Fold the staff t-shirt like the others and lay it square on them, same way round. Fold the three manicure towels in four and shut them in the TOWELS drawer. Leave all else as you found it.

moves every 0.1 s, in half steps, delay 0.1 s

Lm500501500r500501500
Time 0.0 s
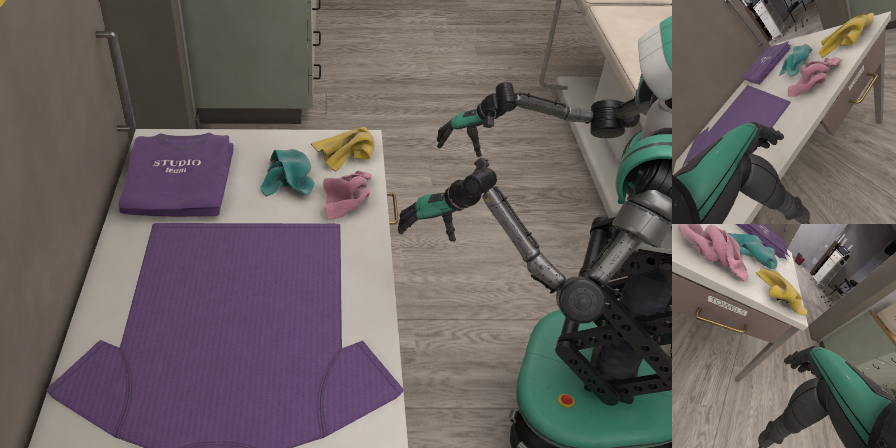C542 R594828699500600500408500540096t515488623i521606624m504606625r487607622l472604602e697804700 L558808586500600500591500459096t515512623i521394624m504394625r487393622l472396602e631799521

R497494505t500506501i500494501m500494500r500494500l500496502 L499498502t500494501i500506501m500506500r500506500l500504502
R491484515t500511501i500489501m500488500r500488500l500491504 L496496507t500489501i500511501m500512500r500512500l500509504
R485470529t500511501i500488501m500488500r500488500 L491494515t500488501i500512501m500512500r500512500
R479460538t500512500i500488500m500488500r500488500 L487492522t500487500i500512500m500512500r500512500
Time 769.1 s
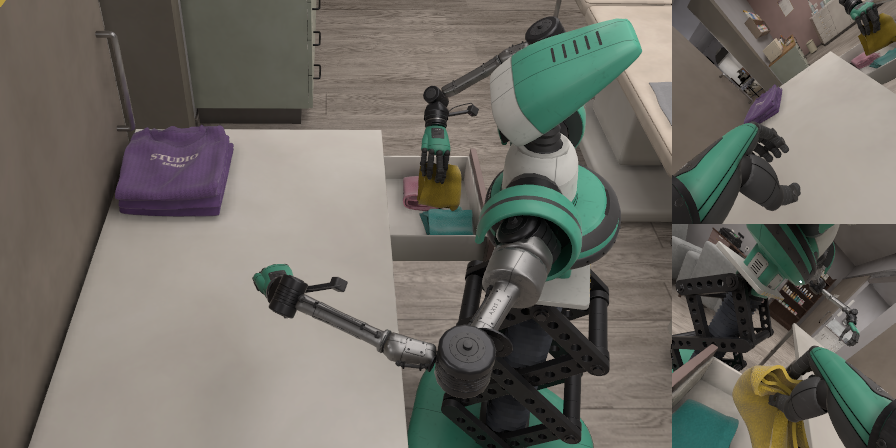C542 R573817650498593463496463407004t521532625i522552626m508551626r489543619l473548610e637734684 L474793516495598521524521405047t515484624i521423625m504422625r487422622l472420609e553752444

R527530499489496499500
R523536500487498499500
R521538501488500501500
R516534500492500500500
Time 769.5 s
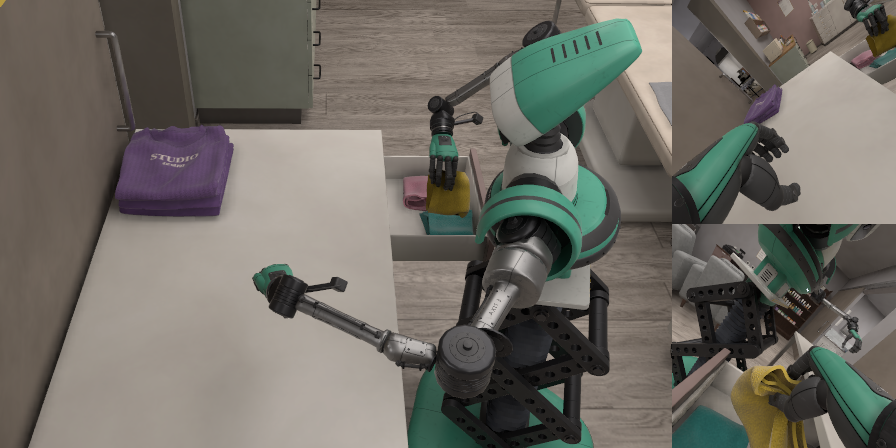C542 R579824649500589454499454411004t521532625i522552626m508551626r489543619l473548610e636738684 L474793516495598521524521405047t515484624i521423625m504422625r487422622l472420609e553752444

R512526499494500500500
R506514500
hold
hold
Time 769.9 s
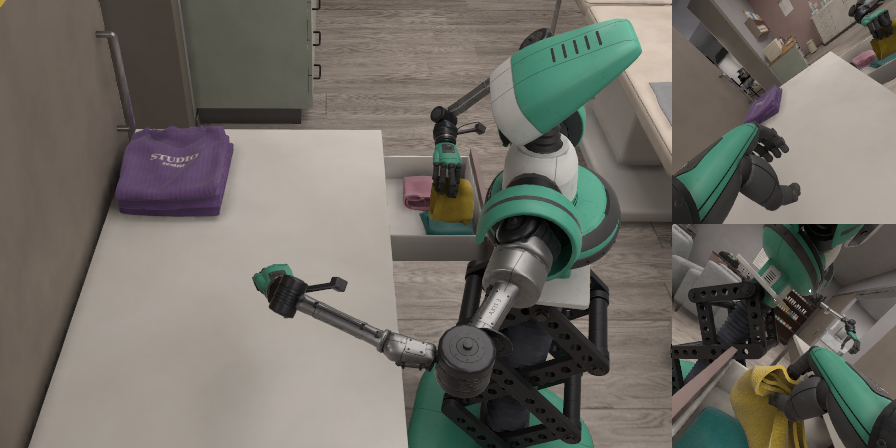C542 R582829649499587450499450413004t521532625i522553626m508551626r489543619l473548610e635742685 L474793516495598521524521405047t515484624i521423625m504422625r487422622l472420609e553752444

hold
hold
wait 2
R500498492
R501500481
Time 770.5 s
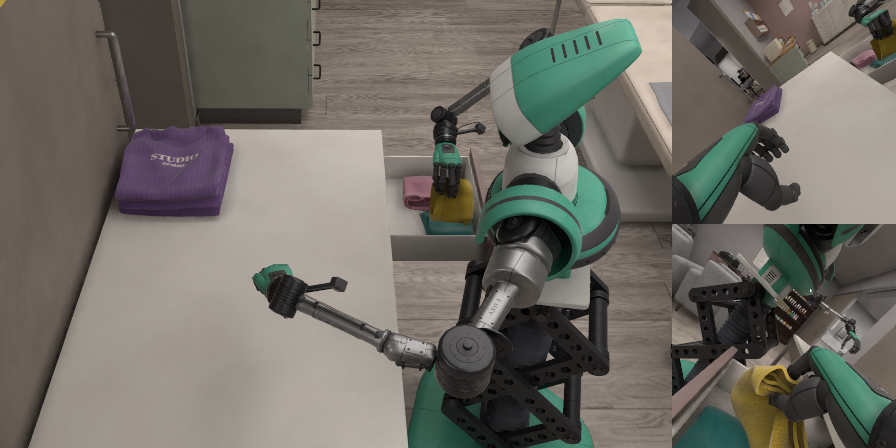C542 R582829649499587450499450413004t521532625i522553626m508551626r489543619l473548610e635742685 L474793516495598521524521405047t515484624i521423625m504422625r487422622l472420609e553752444

R505502472
R506502466500498500500
R506504467
R504506474
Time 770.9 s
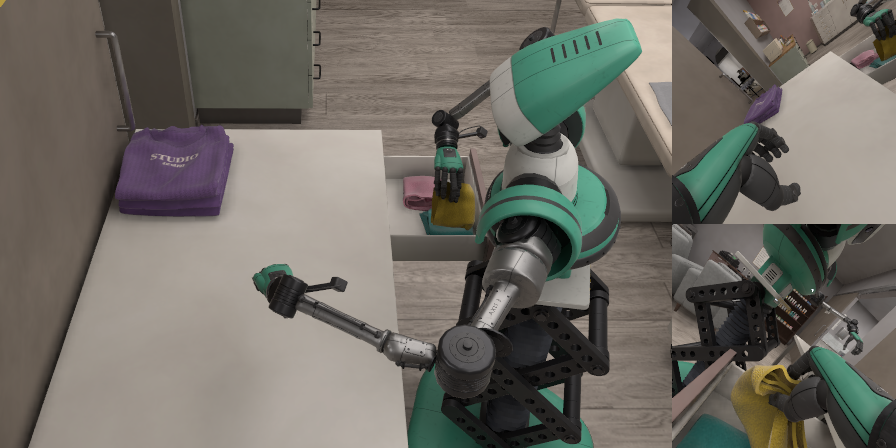C542 R582830644500587450499450413004t521532625i522553626m508551626r489543619l473548610e635742685 L474793516495598521524521405047t515484624i521423625m504422625r487422622l472420609e553752444

R502508483
R501510489
R503516495
R502524500
